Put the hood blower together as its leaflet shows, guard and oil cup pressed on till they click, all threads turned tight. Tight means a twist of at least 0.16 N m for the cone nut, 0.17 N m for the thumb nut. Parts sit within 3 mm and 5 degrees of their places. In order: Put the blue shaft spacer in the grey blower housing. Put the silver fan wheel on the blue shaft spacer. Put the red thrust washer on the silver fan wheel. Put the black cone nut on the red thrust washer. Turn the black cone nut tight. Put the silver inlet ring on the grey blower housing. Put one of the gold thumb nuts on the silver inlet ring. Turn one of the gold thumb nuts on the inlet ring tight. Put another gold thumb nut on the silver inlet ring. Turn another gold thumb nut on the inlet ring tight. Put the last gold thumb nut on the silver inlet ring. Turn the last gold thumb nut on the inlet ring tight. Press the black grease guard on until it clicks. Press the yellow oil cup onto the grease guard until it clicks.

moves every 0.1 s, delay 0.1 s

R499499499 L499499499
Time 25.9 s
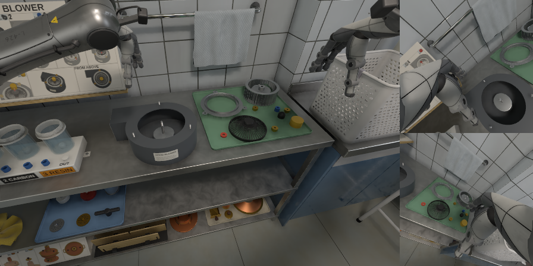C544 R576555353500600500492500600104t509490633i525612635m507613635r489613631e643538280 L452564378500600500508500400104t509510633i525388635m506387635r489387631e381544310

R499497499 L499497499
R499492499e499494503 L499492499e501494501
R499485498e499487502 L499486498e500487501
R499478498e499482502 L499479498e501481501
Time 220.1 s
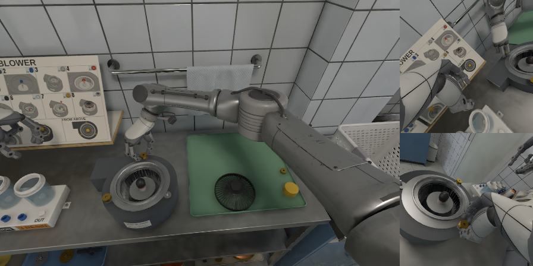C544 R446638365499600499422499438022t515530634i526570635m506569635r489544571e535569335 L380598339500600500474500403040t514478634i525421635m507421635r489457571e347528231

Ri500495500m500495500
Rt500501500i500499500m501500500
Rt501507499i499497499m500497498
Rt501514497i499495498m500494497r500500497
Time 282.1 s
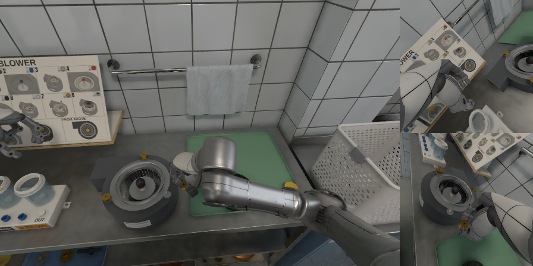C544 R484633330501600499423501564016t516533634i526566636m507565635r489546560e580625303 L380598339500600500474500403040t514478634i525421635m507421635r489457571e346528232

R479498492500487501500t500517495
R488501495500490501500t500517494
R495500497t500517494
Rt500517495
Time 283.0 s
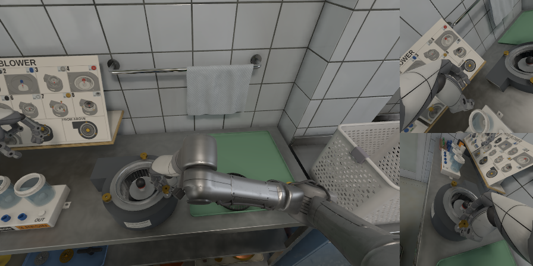C544 R473633327500600500412500547016t516533634i526566636m507565635r489546560e573622308 L380598339500600500474500403040t514478634i525421635m507421635r489457571e346528232

R502500499t500517495
Rt500517495
Rt500517495i499490497
Rt500517495
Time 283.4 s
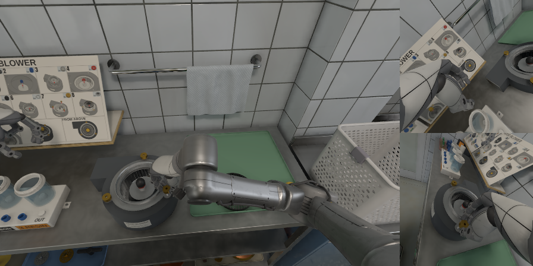C544 R473633327500600500412500547016t516533634i525566635m507565635r489546560e574623308 L380598339500600500474500403040t514478634i525421635m507421635r489457571e346528232

Rt500517495
R500500499t499517495
R500503500t499517495
R500505500t499517495
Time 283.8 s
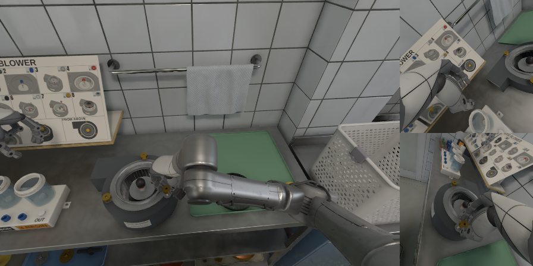C544 R473633327500600500412500547016t516533634i526566635m507565635r489546560e573623308 L380598339500600500474500403040t514478634i525421635m507421635r489457571e346528232

R500506499t499517495
R501506499t499517495
R501506499t499517495
R501505499t499517495
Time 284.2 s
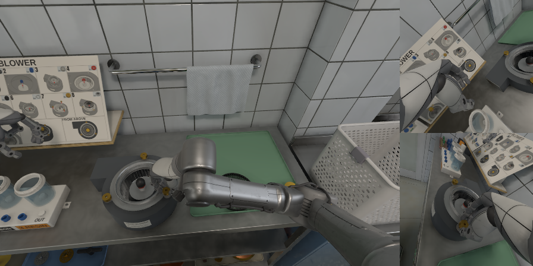C544 R473636327500600500412500547016t516533634i526566635m507565635r489546560e574624306 L380598339500600500474500403040t514478634i525421635m507421635r489457571e346528232

R501505499t499517495
Rt499517495
R501501499t499517495
Rt499517495
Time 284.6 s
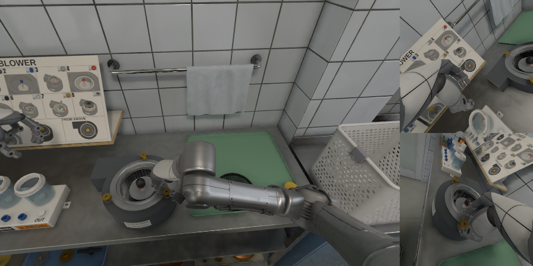C544 R472638327500600500412500547016t516533634i526566635m507565635r489546560e574625305 L380598339500600500474500403040t514478634i525421635m507421635r489457571e346528232

Rt499517495
Rt499517495
R501500499500508500500t499517495
R501499499500523500500t499517495
R501499499500534500500t499517495
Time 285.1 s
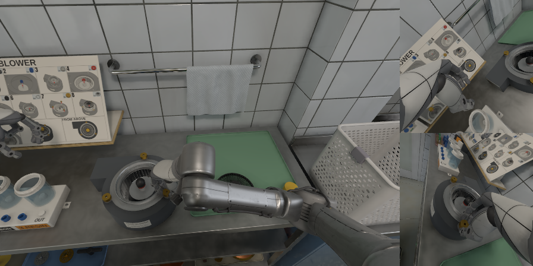C544 R472638327500600499417500556016t516533634i526566635m507565635r489546560e573626304 L380598339500600500474500403040t514478634i525421635m507421635r489457571e346528232

R501499498500537499500t499517495
R501499498500529499500t499509498i499495499m500497499
Rt500500499i500500501m500499500
R501499499t500499500i500501500m500501500
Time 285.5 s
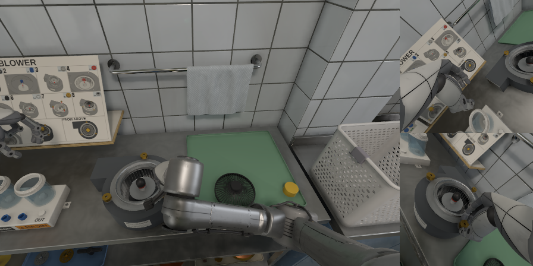C544 R473638327500600499449501586017t516533634i526566636m507566635r489546560e562633298 L380598339500600500474500403040t514478634i525421635m507421635r489457571e347528232

R501499500
R501499500501487500500t500499500i500501499
R501498500500465500500m500501500
R502497500500451500500t499496500i500505500m500506500r500500501e542471529
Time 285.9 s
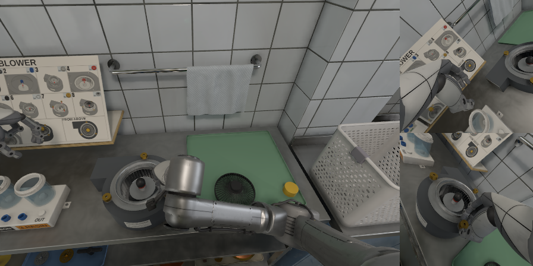C544 R473638327501600500437501578021t515530634i527567635m507567635r489546560e563632299 L380598339500600500474500403040t514478634i525421635m507421635r489457571e347528232

R502497499500446501500t499495500i499506500m500508500r500498505
R501497499499446501500t499497500m500506500r500499506
R500497499498446502500t500499500m500502500r500499506e516457533
R500498500498446502500t500502500r500499506
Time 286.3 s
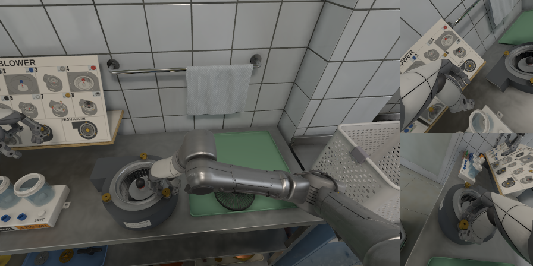C544 R472638327502600501400502509031t515526634i526573635m507574635r489545565e577617312 L380598339500600500474500403040t514478634i525421635m507421635r489457571e346528232

R501498500499446501500r500499505e489461530
R501498500499446501500
R501498499498445501500
R501498498498445500500
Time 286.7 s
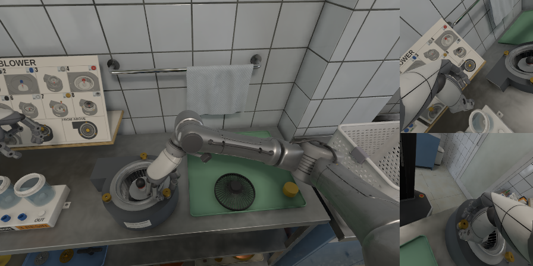C544 R472638327501600501419501441030t515528634i526574635m507574635r489544571e574600325 L380598339500600500474500403040t514478634i525421635m507421635r489457571e346528232

R500498498499446500500
R500499498499445500500t501503500i500497500m500497500
R501500498500445499500t501505500i500495500m500495500e449465512
R501499499500458499500i500495500m500495500e461460512
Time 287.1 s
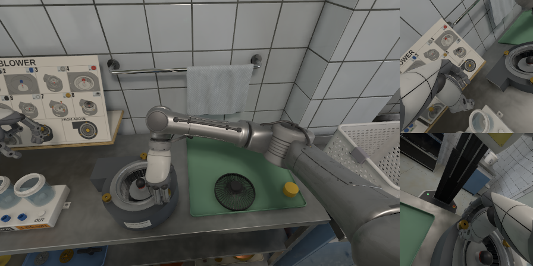C544 R472638327499600500499500400027t515529634i526572635m507572635r489544571e556590331 L380598339500600500474500403040t514478634i525421635m507421635r489457571e347528232

R501499500500479499500t500499500i500495500m500495500
Ri500495500m500495500
R502499499500499500500i500499500m500495500
Rt500504499i500498499m500499499
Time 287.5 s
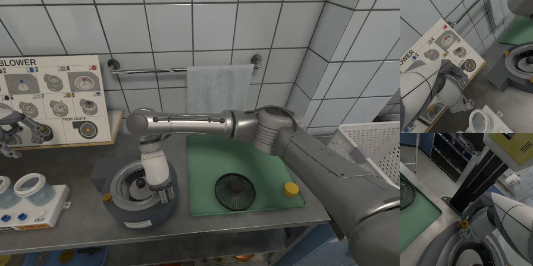C544 R473638327500600500528500404021t515530634i526567636m507567636r489544571e546580335 L380598339500600500474500403040t514478634i525421635m507421635r489457571e347528232

Rt501511498i499495498m500497498r500500498
Rt502517495i499492497m500494496r500500497
R501499499500513500500t501517495i498491497m500492496r500500497
R502499499500535500500t501516496m500492497r500500497e528505501
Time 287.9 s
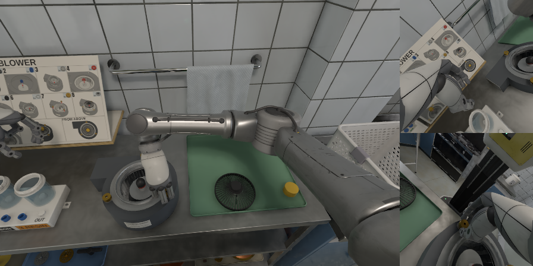C544 R472638327500600499526500403017t516533634i526567635m507566635r489544569e546580334 L380598339500600500474500403040t514478634i525421635m507421635r489457571e347528232

R502499499500549500500t501515496r500500497
R502499500500554500500t501515496r500500497
R502499500500555501500t501516495r500501497
R502499500500555501500t501515495r500501497
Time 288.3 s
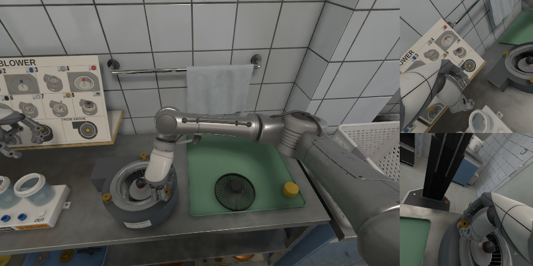C544 R472638327501600500455500411017t516533634i525567635m507566635r489544565e562584334 L380598339500600500474500403040t514478634i525421635m507421635r489457571e347528232

R502499499500555501500t501515495r500501497
R502499499500555501500t501515496i499490497r500501497
R502499499500555501500t501515496e528533477
R502499498501555501500t500515496r500501499
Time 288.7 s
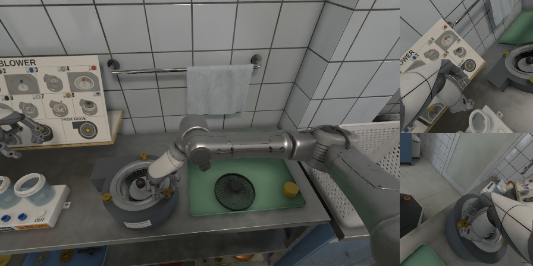C544 R472638327502600499407501464017t516533634i526567635m507566635r489545562e581590328 L380598339500600500474500403040t514478634i525421635m507421635r489457571e347528232

R501499498501555501500t500515495
R501499498501555501500t500515495
R501499498501555500500t500515495
R501499499501555499500t500515495i498491497
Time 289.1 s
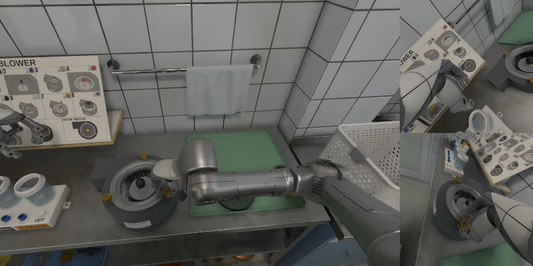C544 R473638327500600498415501553017t516533634i526567635m507566635r489546561e581610317 L380598339500600500474500403040t514478634i525421635m507421635r489457571e346528232

R501499498502543499500t500508498i499495499m500496499
R501498498502521499500t500501500i500501500m500501500
Rt500499500
R501499499501499500500i500501500m500501500
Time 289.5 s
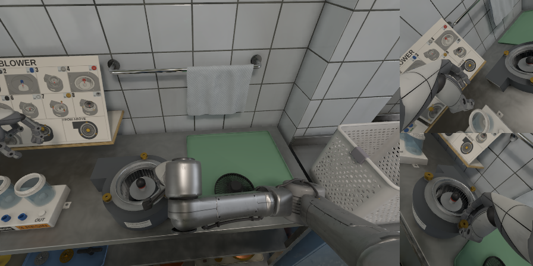C544 R473638327500600499451501587020t515531634i527568636m507567635r489546561e568622309 L380598339500600500474500403040t514478634i525421635m507421635r489457571e347528232

R500498499500486500500i500501500
R500498499500465500500t500499500i500501500m500501500
R501498500500451500500t499496500i500504500m500504500
R502497500500446501500
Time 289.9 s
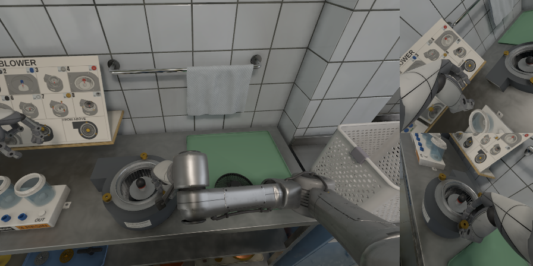C544 R473638327501600500424501565022t515530634i527569635m507568635r489546561e574618312 L380598339500600500474500403040t514478634i525421635m507421635r489457571e347528232

R501497499499445501500t500498500i500504500m500504500r500499502
R501498499499445501500m500503500r500498505
R501498500498446502500i499501500r500499506e497449528
R500497500498446501500r500499506
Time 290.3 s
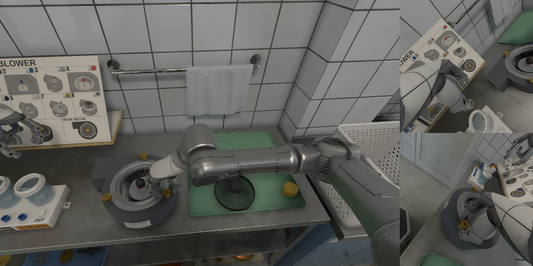C544 R472638327502600501401502488029t515527634i527573635m507572635r489545564e584597324 L380598339500600500474500403040t514478634i525421635m507421635r489457571e346528232

R500497500498446501500e468468521
R500497499498446501500r500499503
R500498498499445500500
R500499498499445500500r500500502
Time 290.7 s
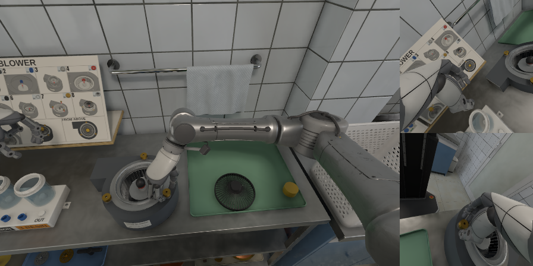C544 R472638327500600501441500419030t515527634i526574635m507574635r489544569e573583333 L380598339500600500474500403040t514478634i525421635m507421635r489457571e346528232

R500500498499445500500t500503500i500496500m500496500r500500502
R501500498500445499500t501504500i500495500m500495500
R501500498500458499500t501504500i500495500m500495500
R501499498500479499500t501504500i500494500m500495500
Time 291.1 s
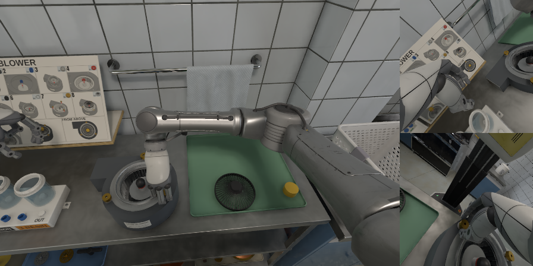C544 R473638327499600500517500401023t515530634i526570636m507570635r489544571e551579335 L380598339500600500474500403040t514478634i525421635m507421635r489457571e347528232

Ri500494500m500495500
Rt500498500i500499500m500495500
R501500499500499499500t500504499i499498499m500498499
Rt501512497i499495498m499496497r500500497
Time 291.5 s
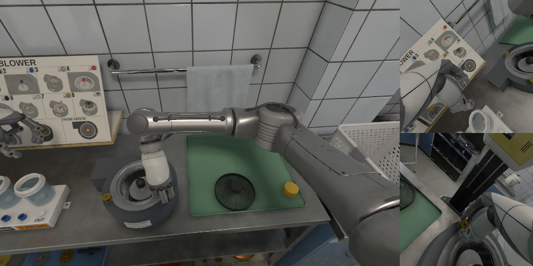C544 R473638327499600499527500404019t515530634i526566636m507566636r489544571e546578335 L380598339500600500474500403040t514478634i525421635m507421635r489457571e347528232

Rt502516496i499493498m499495497
R501499500500513500500t501512497i499494498r500500497
R501499499501535500500t501512497m500495498r500500497e529505501
R502499499501549500500t501511497i499493498r500500497
